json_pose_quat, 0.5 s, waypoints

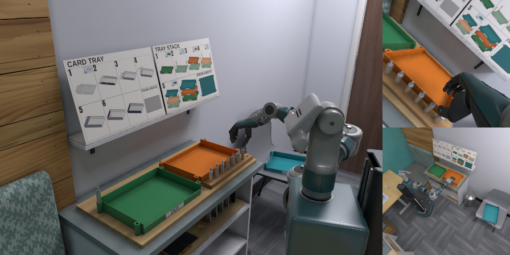R 321 -659 939, 20 -4 -98, 96 -19 21, 35, tips 15 22 125, 21 72 126, 4 72 125, -13 72 121, -28 74 109. Base. Camera 161 766 1566, 24 -90 -36, -97 -26 0
{"arm": {"position": [0.321, -0.659, 0.939], "rotation": [0.079, 0.769, 0.631, 0.067], "gripper": 0.035, "thumb": [0.015, 0.022, 0.125], "index": [0.021, 0.072, 0.126], "middle": [0.004, 0.072, 0.125], "ring": [-0.013, 0.072, 0.121], "little": [-0.028, 0.074, 0.109]}, "base": [0.000, 0.000, 0.000]}

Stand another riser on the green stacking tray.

{"arm": {"position": [0.297, -0.687, 0.922], "rotation": [0.079, 0.771, 0.629, 0.065]}}
